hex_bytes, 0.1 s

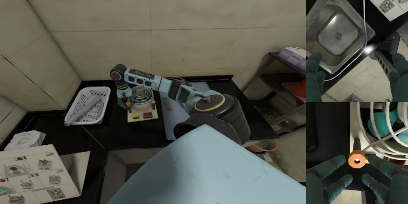R -159 524 396, 3 99 -15, 98 0 21, 35, tips 18 -26 131, 19 25 131, -19 16 129, -19 -16 129. L -395 270 -247, 0 100 0, 67 0 74, 112, tips 19 66 131, 19 -66 131, -19 -66 131, -19 66 131. Base. Head -48 51. Camera 639, 0 78 62, 100 0 0

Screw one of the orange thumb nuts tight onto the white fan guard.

800800800800800800AA780080080080080080080080F8038007ED803800800800800800800000800800800800800800800800800800800800800800800800800
